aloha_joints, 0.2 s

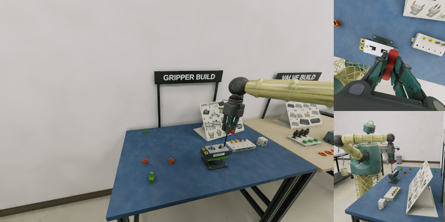R joints 146 56 45 108 -61 -87 -151, 656 -357 232, -1 1 -100, 17 -98 -1, 19. Torso joints 524. Base. Camera 143 -4 559, 92 -3 -39, -3 -100 0
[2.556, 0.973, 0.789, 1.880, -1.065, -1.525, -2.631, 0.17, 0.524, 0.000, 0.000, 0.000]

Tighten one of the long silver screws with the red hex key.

[2.561, 0.971, 0.775, 1.882, -1.063, -1.515, -2.565, 0.00, 0.524, 0.000, 0.000, 0.000]
